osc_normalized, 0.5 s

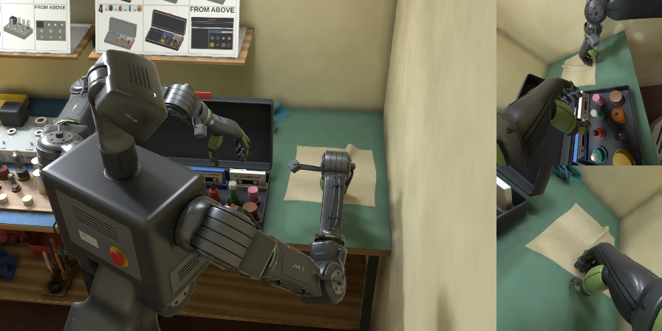R 553 -165 836, -3 -2 -100, 89 45 -4, 21, tips 15 29 124, 21 67 126, 4 64 125, -12 65 122, -28 67 110. L 402 48 986, -1 0 -100, -81 58 1, 54, tips 14 -13 124, 21 -81 125, 4 -81 126, -13 -82 122, -28 -84 109. Base. Camera -544 -718 1953, 62 46 -63, 57 -82 -4

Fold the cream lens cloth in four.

[0.004, -0.018, 0.038, 0.003, -0.002, -0.001, 0.51, -0.002, -0.016, 0.000, -0.004, 0.002, -0.005, 0.000, 0.023, -0.005, 0.000, 0.020, 0.000, -0.003, 0.008, 0.000, 0.052, -0.069, -0.020, -0.002, 0.002, 0.085, -0.13, 0.000, 0.000, 0.000, 0.000, 0.000, 0.000, 0.000, 0.000, 0.000, 0.000, 0.000, 0.000, 0.000, 0.000, 0.000, 0.000, 0.000, 0.000]
